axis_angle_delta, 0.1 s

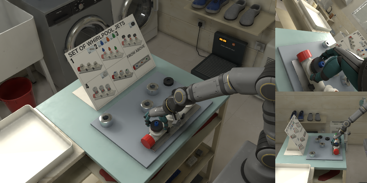R 461 97 941, -1 -1 -100, 93 36 -1, 57, tips 13 5 105, 18 74 106, 3 74 105. Base. Camera -15 642 1849, 51 -49 -70, -73 -68 -6

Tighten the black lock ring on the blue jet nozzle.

position: 0.1 0.2 0.2; rotation: 0.03 -0.01 1.00 26.3; gripper: 5.7; thumb: 0.0 -0.1 0.0; index: 0.0 0.0 0.0; middle: 0.0 0.0 0.0
